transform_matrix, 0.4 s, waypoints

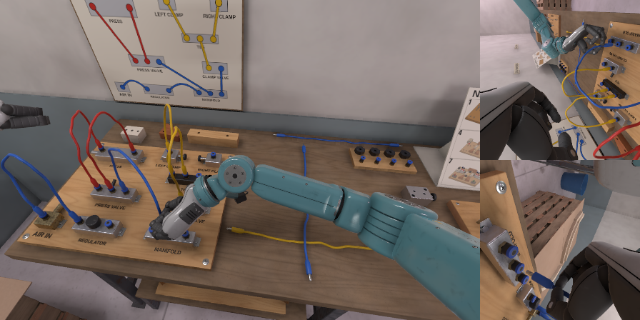R 422 139 126, 48 71 -52, -86 50 -12, 0, tips 18 37 107, 19 52 109, 6 46 62. L 524 319 336, 75 -16 -64, 20 98 0, 10, tips 18 -29 106, 18 -65 108, 6 -43 75. Base. Head -7 46. Camera 135 -10 584, 69 -9 -72, -13 -99 0
right matrix: -0.170 -0.860 0.482 0.422 -0.501 0.496 0.709 0.139 -0.848 -0.121 -0.515 0.126; gripper: 0.000; thumb: 0.018 0.037 0.107; index: 0.019 0.052 0.109; middle: 0.006 0.046 0.062
left matrix: -0.630 0.200 0.750 0.524 0.125 0.980 -0.156 0.319 -0.766 -0.005 -0.643 0.336; gripper: 0.010; thumb: 0.018 -0.029 0.106; index: 0.018 -0.065 0.108; middle: 0.006 -0.043 0.075
base: 0.000 0.000 0.000
head: -0.128 0.800

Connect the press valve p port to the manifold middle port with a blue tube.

right matrix: -0.171 -0.860 0.481 0.423 -0.501 0.496 0.709 0.139 -0.848 -0.120 -0.516 0.117; thumb: 0.019 0.050 0.100; index: 0.022 0.040 0.100
left index: 0.018 -0.065 0.107
